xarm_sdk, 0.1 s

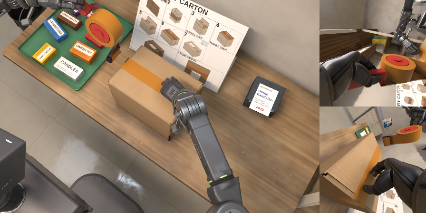R 549 -78 229, 42 1 -91, 6 100 3, 37, tips 16 16 104, 19 65 105, 4 65 105, -11 66 102, -23 68 92. L 539 271 419, 66 -56 -51, 6 71 -70, 16, tips 16 -22 105, 17 -51 105, 3 -50 104, -10 -49 101, -23 -48 92. Base. Camera 192 -288 1182, 29 22 -93, 60 -80 0
right.set_servo_cartesian([549.5, -77.6, 229.3, 177.9, 24.9, 175.8])
right.set_gripper_position(388)
right.move_thumb(16.5, 15.8, 104.4)
right.move_index(18.5, 65.2, 105.5)
right.move_middle(3.7, 65.2, 105.0)
right.move_ring(-10.5, 65.8, 102.0)
right.move_little(-23.2, 67.7, 91.6)
left.set_servo_cartesian([539.3, 271.5, 418.9, -125.8, 30.3, -150.1])
left.set_gripper_position(171)
left.move_thumb(16.4, -21.6, 104.9)
left.move_index(17.1, -51.0, 105.3)
left.move_middle(3.4, -49.8, 104.2)
left.move_ring(-10.2, -48.9, 101.3)
left.move_little(-22.6, -48.4, 91.7)
base.move(0.0, 0.0, 0.0)

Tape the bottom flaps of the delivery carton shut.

right.set_servo_cartesian([553.5, -123.9, 270.3, 177.8, 24.8, 175.8])
right.set_gripper_position(372)
right.move_thumb(17.5, 15.9, 104.4)
right.move_index(18.5, 64.2, 105.5)
right.move_ring(-10.5, 66.4, 101.9)
right.move_little(-23.1, 67.3, 91.6)
left.set_servo_cartesian([544.9, 217.7, 430.7, -137.5, 29.5, -165.5])
left.set_gripper_position(13)
left.move_thumb(12.6, -52.5, 91.9)
left.move_index(16.7, -37.5, 99.7)
left.move_middle(4.1, -41.3, 99.7)
left.move_ring(-9.9, -46.6, 100.5)
left.move_little(-20.6, -47.4, 90.7)
base.move(0.2, 0.0, 0.0)
